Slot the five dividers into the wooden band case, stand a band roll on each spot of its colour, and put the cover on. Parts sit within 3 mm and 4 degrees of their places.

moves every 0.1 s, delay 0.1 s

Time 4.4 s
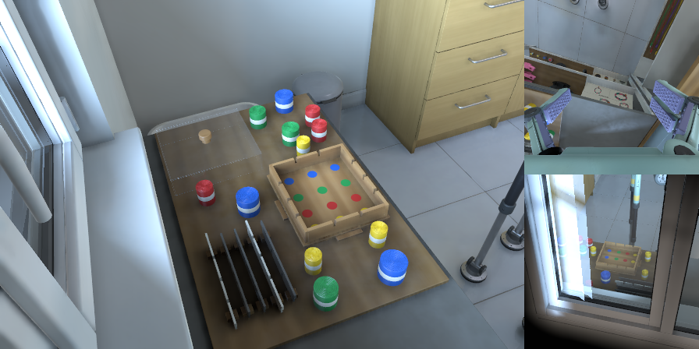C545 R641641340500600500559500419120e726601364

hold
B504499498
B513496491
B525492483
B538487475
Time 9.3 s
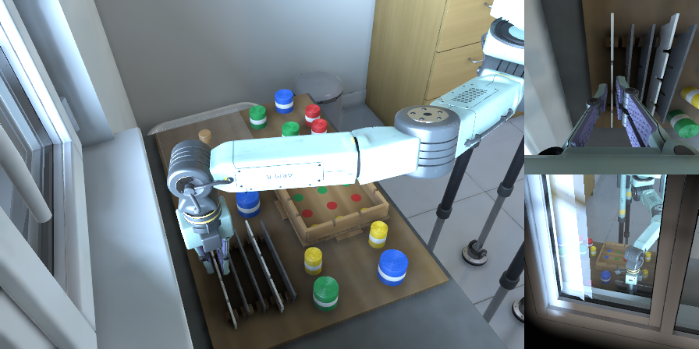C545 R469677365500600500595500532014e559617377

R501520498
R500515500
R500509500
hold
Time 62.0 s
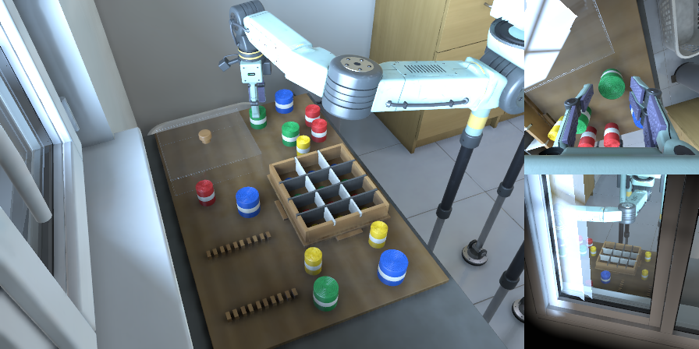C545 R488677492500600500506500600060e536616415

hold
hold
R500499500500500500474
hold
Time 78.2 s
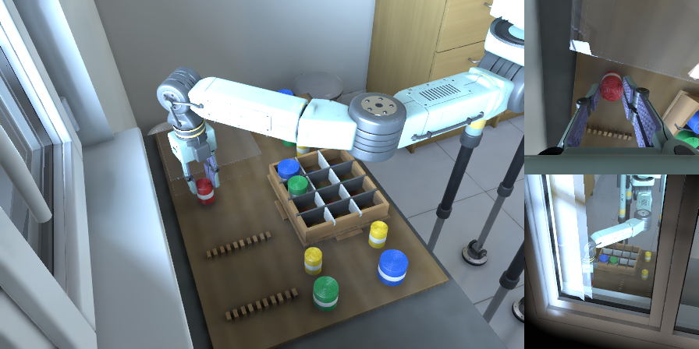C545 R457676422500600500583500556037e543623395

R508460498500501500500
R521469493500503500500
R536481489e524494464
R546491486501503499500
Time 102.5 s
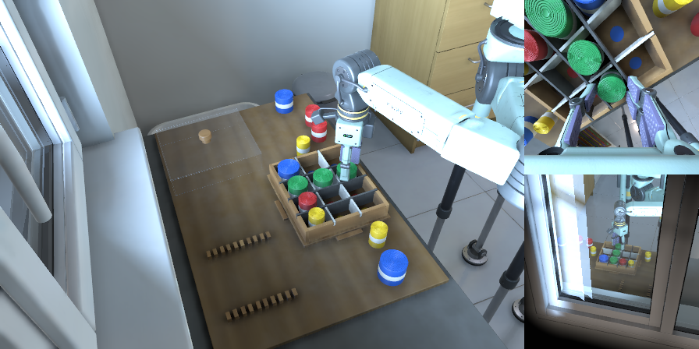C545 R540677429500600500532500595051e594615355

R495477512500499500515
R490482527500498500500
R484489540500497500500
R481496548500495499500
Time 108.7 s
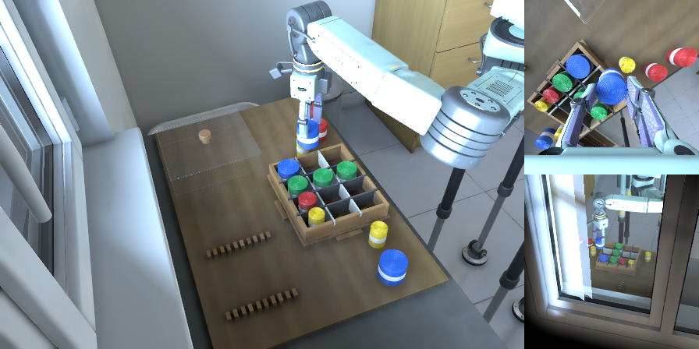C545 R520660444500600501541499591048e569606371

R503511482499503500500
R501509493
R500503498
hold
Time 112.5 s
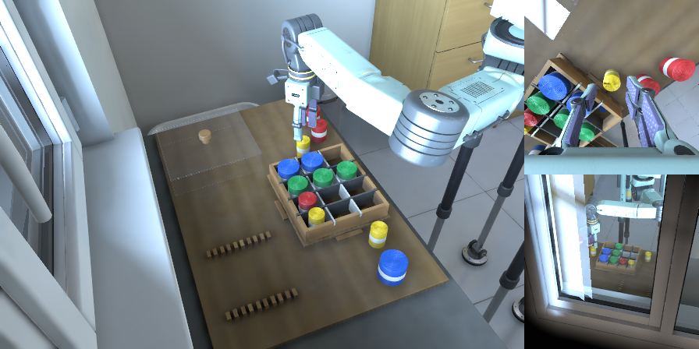C545 R517671458500600500544500590048e559611378

R500517500
R500519500
R500516500
R500509500
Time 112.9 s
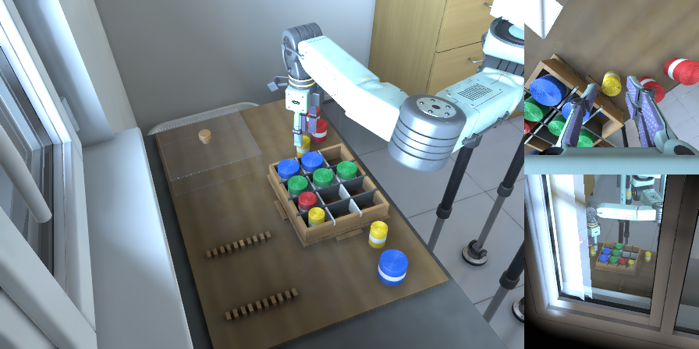C545 R517677458500600500544500590048e558614378

hold
hold
R500499500500500500474
hold
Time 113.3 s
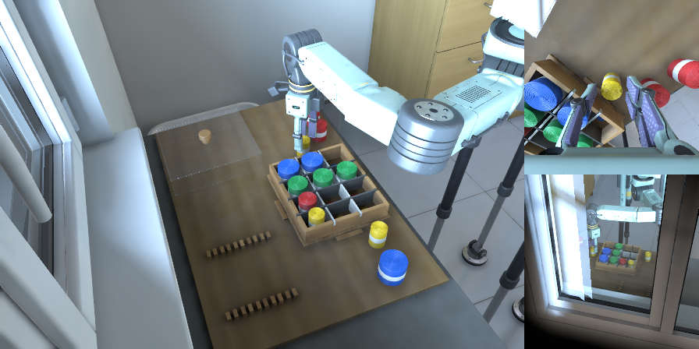C545 R517679458500600500544500590048e558615377

hold
hold
hold
hold
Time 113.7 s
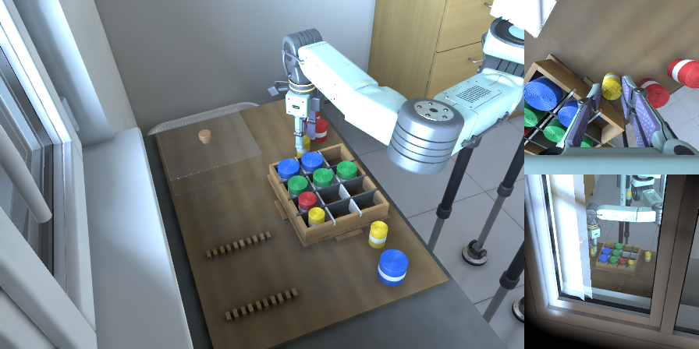C545 R517679458500600500544500590032e558615377

hold
hold
hold
hold
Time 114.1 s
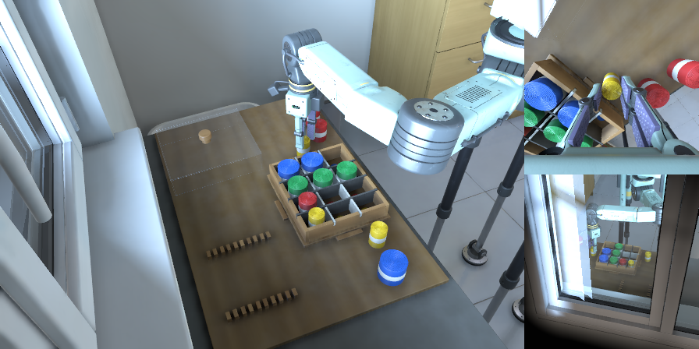C545 R517679458500600500544500590031e558615377

R500489500
R500476500
R500466498
R501463495
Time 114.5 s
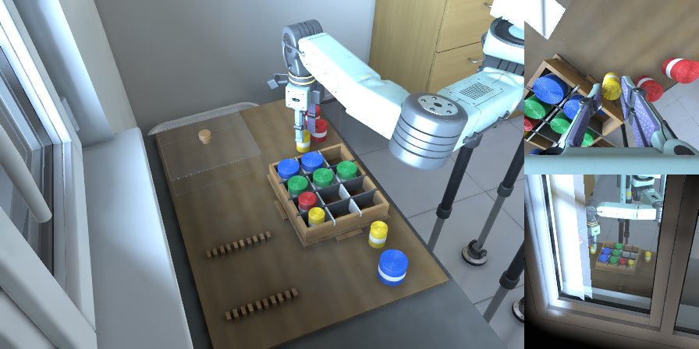C545 R517672458500600500544500590031e559612378

R504469485
R507478473e520496482
R510488461e528503474
R512497456e534506471
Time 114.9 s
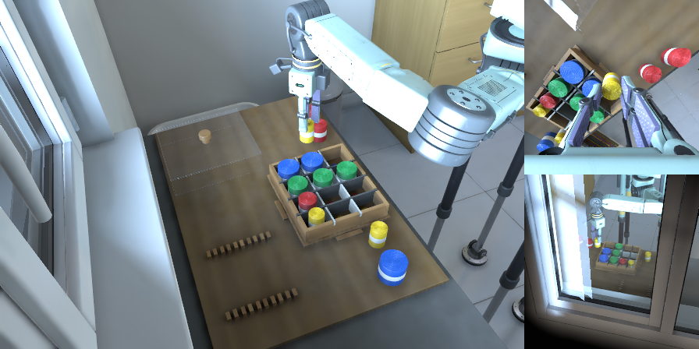C545 R520660449499600500544500590031e565607373

R513500453e537509471
R513500452e538508474
R513500451e540508476
R513500451
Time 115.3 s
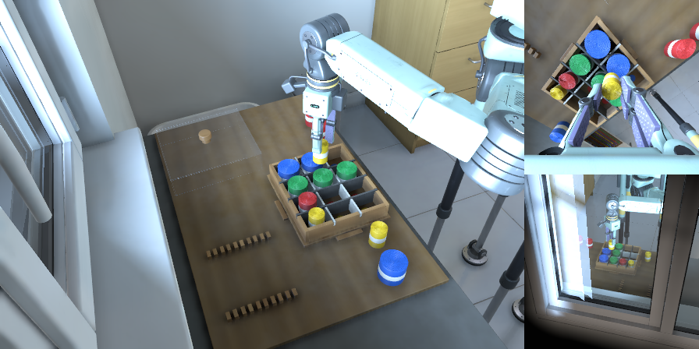C545 R526660429499600500544500590031e582610361

R512500452
R512501454
R511505459e537497491
R508509467e532491495
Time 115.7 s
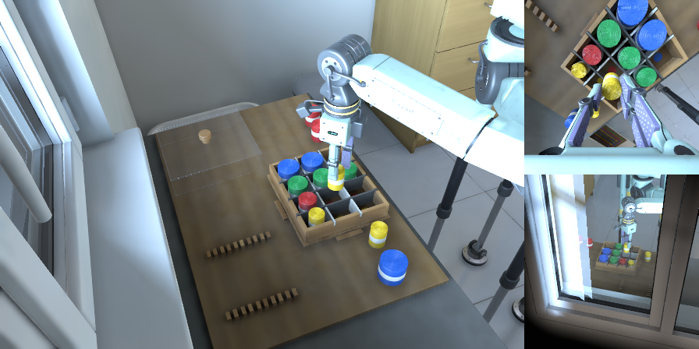C545 R532660408500600501544499590031e600615353

R505513480
R502515490
R500510497
hold
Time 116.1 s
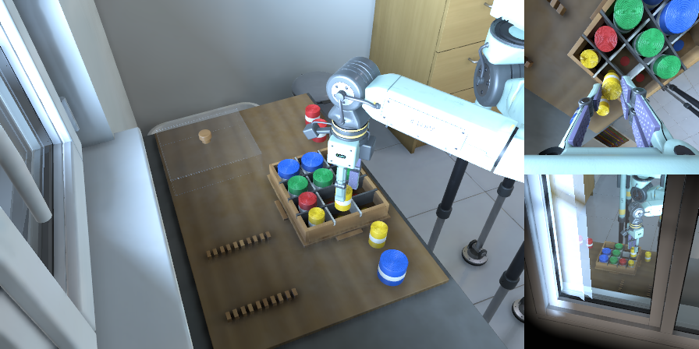C545 R534666400500600500544500590031e609614352

hold
hold
R500506501
R501512501
R500516500
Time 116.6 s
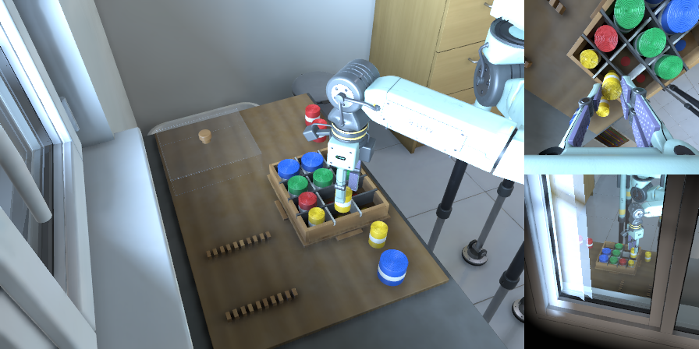C545 R534667400500600500544500590031e609615351

R500518500
R500516500
R500513500
R500509500
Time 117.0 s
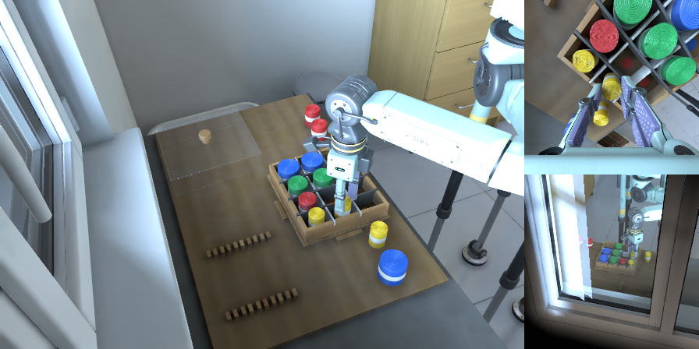C545 R534674401500600500544500590031e609618351

R500507500
hold
R500501500
hold
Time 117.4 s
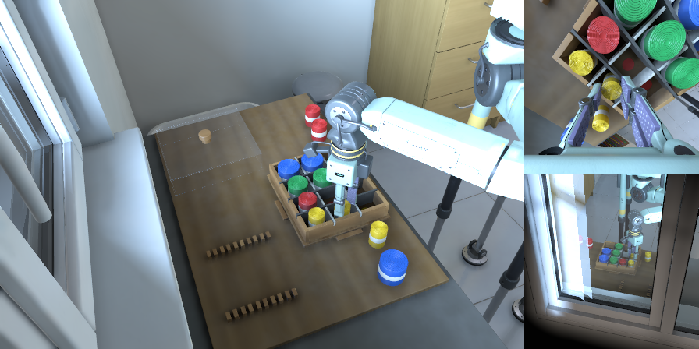C545 R534677401500600500544500590031e609620351

hold
R500500500
hold
hold
hold
R500500500500500500510
R500500500500500500508
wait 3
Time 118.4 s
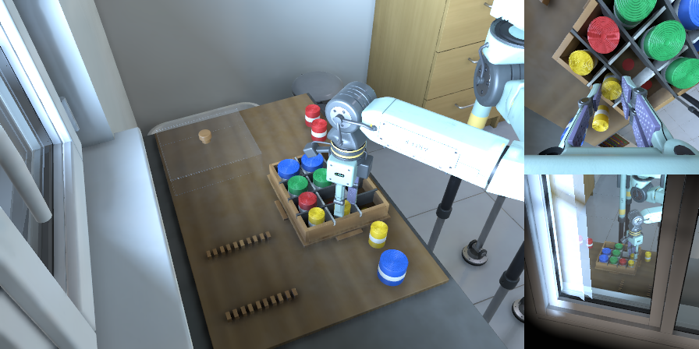C545 R534677401500600500544500590032e609620351

hold
R501496499
R502486498
R507480493500500500509
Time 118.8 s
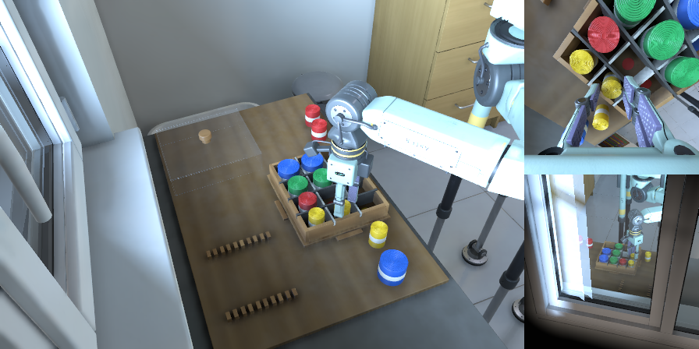C545 R534676400500600500544500590039e609619351

R519482483
R528488475
R531494472
R528500475
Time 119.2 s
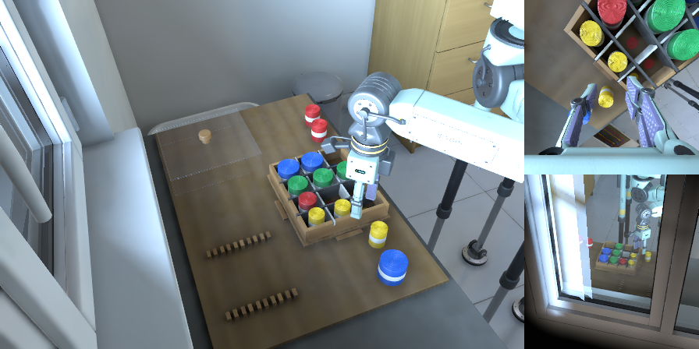C545 R543669392499600500544500590048e620617350

R519506483
R510508490
R504506496
hold
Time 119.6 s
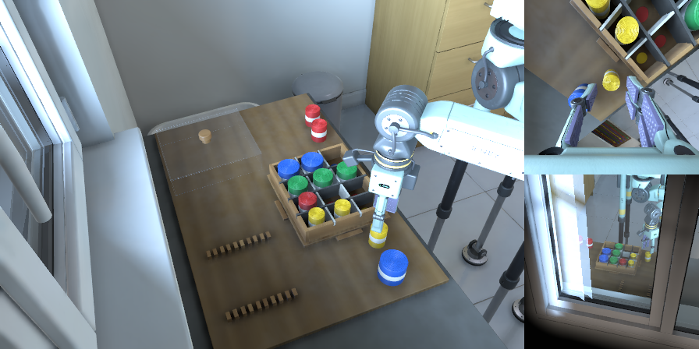C545 R551671386499600500544500590048e633620350

hold
hold
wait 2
R500499500
hold
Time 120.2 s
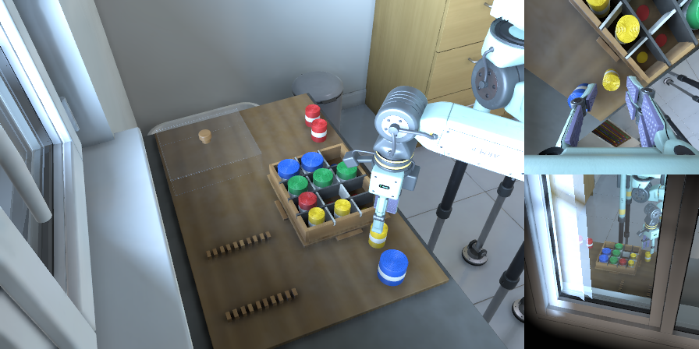C545 R551671386500600500544500590048e633620350

hold
hold
R500509500
R500518500
R499520500500499500500
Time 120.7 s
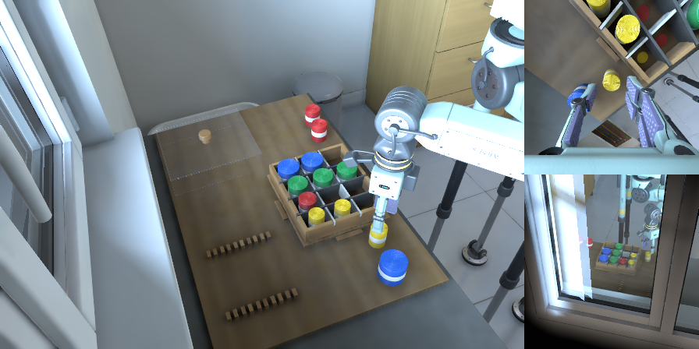C545 R551671386500600500544500590048e633620350

R499516500
R500509500
hold
hold
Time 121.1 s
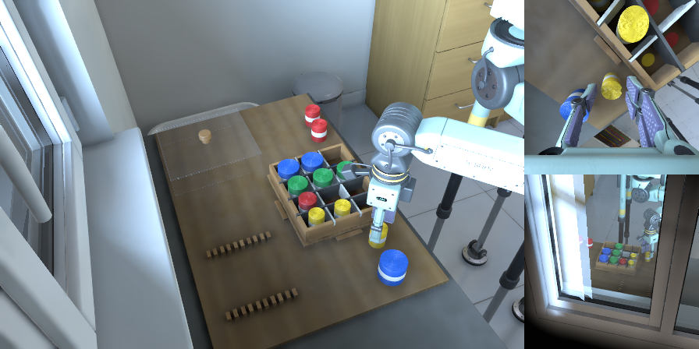C545 R551679386500600500544500590048e633624350

R500500500500500500474
hold
hold
hold
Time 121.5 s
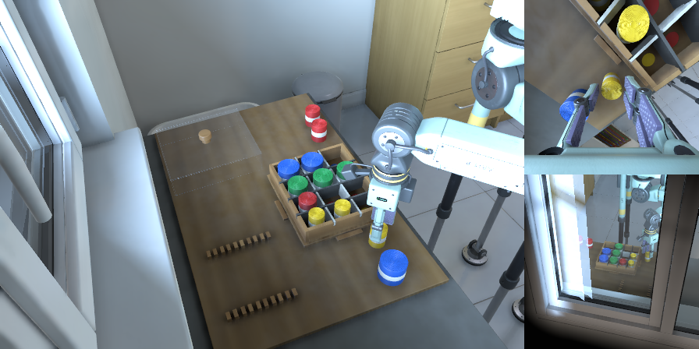C545 R551679386500600500544500590037e633624350

hold
hold
hold
hold
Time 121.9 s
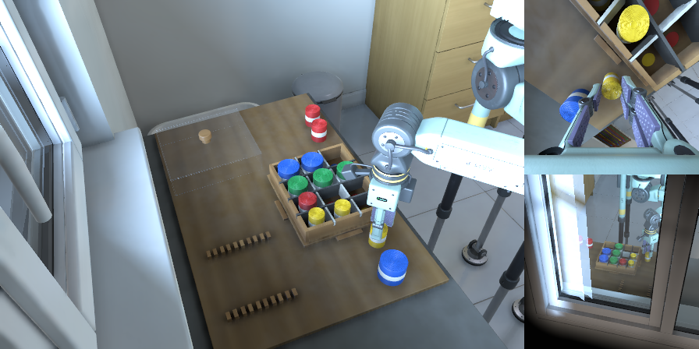C545 R551679386500600500544500590031e633624350

hold
hold
R500489500
R500478501
R500470503
